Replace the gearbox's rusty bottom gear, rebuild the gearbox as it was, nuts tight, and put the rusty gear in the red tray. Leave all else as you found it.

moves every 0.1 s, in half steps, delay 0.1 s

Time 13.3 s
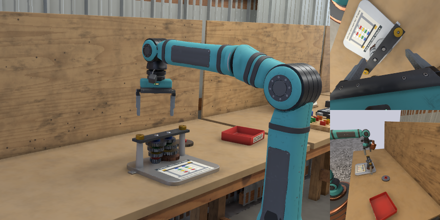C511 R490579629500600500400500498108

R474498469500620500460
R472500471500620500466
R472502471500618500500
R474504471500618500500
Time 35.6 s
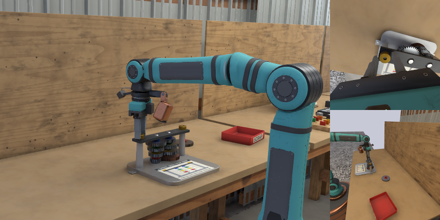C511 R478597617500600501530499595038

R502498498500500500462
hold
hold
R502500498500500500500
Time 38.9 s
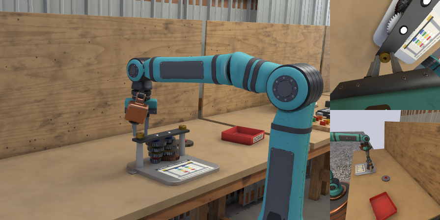C511 R478595617499600500599500514028

hold
hold
hold
R502486500
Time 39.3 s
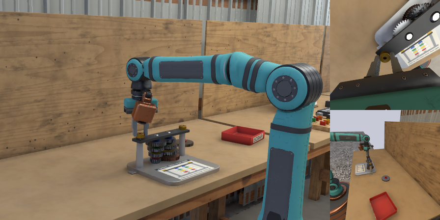C511 R478595617500600500595500532028

R497476494500506502500
R477466477500538502500
R453466454500574500500
R435472436500600500500
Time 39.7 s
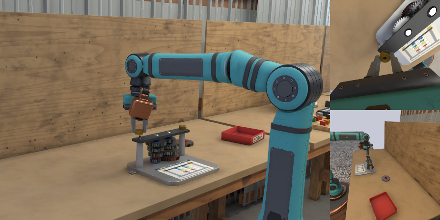C511 R476591615500600500598500519028

R428484429500608500500
R425494425500610502500
R423500426500610502500
R425506425500608502500
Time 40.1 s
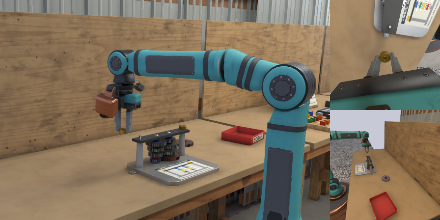C511 R462589602501600500589500454028

R430528431500610502500
R435552438498612502500
R449576450498616502500
R463594463500618502500
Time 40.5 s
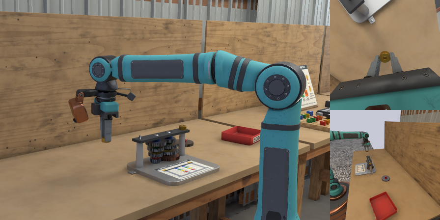C511 R450595590500600500538500407028

R476608475500620502500
R485614482500622500500
R492604489500610500500
R497588494500592500500
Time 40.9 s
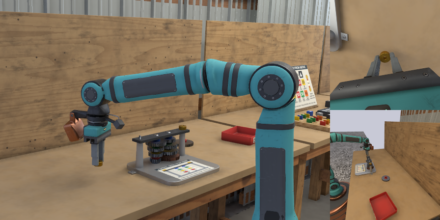C511 R445614586500600500464500407028

R500564498500560502500
R502544500
R502526500
R502516500
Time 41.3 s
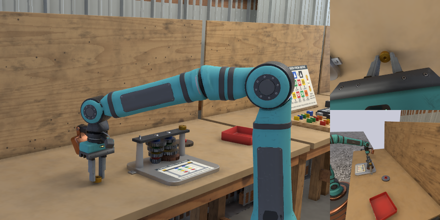C511 R445626585500600500434500425028

R502508500
hold
hold
R502504500500500500514
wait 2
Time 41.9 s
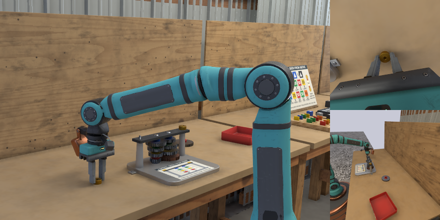C511 R445627585500600500434500425028

hold
R502490498502506500500
R502470498502520500500
R502442500500540500500
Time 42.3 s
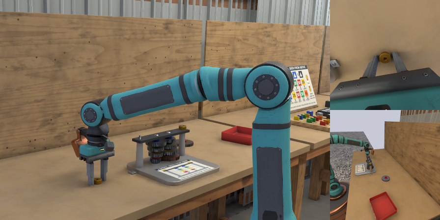C511 R445628585500600500434500425042

R504410503500562500500
R509390507500578500500
R513378510500584500500
R520378517500586500500
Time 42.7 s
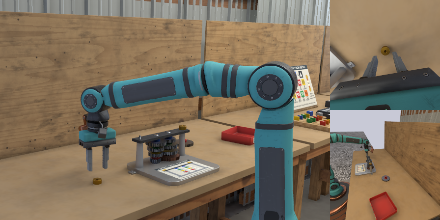C511 R445614586500600500412500452042

R530384526500586500500
R544398539500588500500
R560420555500588500500
R574446569500588500500
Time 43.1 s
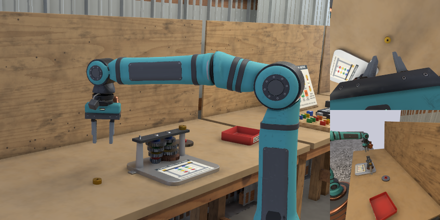C511 R450593590500600500400500505042

R583472580500586500500
R588490583500586500500
R590500587500586498500
R590500585500586498500
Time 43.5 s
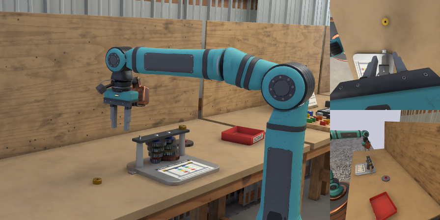C511 R464586604499600500418499557042

R590500587502586498500
R590500585502588498500
R592502587502588498500
R590502587500588500500
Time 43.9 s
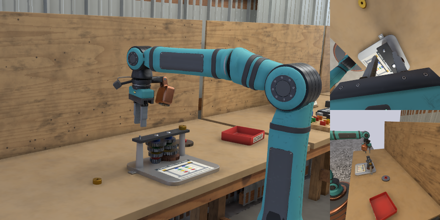C511 R480586620500600500460500591042

R590500587502586500500
R590500585502586500500
R590500585502586498500
R590502587500588498500
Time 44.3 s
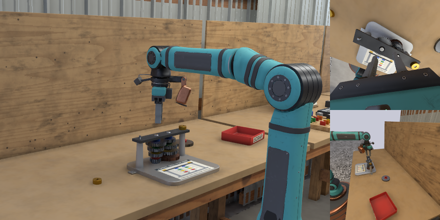C511 R495586636499600500514500599042

R590504587500588498500
R585510579500582498500
R569516561502566500500
R546518540502546500500
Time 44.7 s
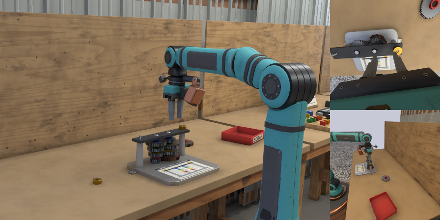C511 R509586649500600500558501581042

R523512519502524500500
hold
hold
hold
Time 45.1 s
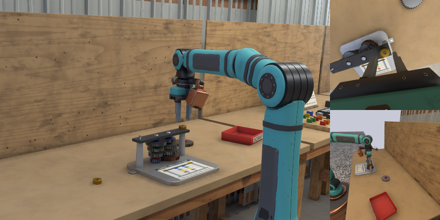C511 R517589657500600500578500562042

R500500500500500500500
hold
R500504500
R500510498
